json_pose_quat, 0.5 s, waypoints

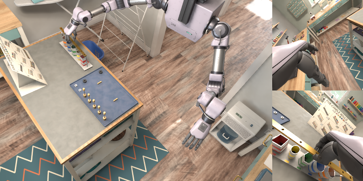R 450 -704 162, 0 0 -100, 99 -17 0, 12, tips 15 33 124, 22 60 125, 5 60 125, -12 43 56, -28 40 51. L 593 423 292, 0 0 -100, -100 0 0, 96, tips 15 12 123, 26 -105 124, 5 -106 125, -16 -106 122, -40 -102 103. Base. Camera 1159 385 1292, -49 -30 -82, -62 78 9
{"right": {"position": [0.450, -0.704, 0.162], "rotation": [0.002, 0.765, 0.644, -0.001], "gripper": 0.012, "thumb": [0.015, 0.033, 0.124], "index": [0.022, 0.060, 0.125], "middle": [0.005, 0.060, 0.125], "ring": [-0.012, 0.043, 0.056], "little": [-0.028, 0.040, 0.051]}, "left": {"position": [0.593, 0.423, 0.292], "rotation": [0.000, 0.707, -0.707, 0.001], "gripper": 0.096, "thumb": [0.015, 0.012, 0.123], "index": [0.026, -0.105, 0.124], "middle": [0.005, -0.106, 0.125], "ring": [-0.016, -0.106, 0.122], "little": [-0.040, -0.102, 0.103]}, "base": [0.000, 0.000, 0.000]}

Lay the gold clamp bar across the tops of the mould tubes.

{"right": {"position": [0.448, -0.701, 0.161], "rotation": [0.000, 0.765, 0.644, 0.000], "gripper": 0.000, "thumb": [0.019, 0.066, 0.108], "index": [0.021, 0.045, 0.118], "middle": [0.005, 0.041, 0.115], "ring": [-0.012, 0.043, 0.055]}, "left": {"position": [0.592, 0.425, 0.293], "rotation": [0.000, 0.707, -0.707, 0.000]}}
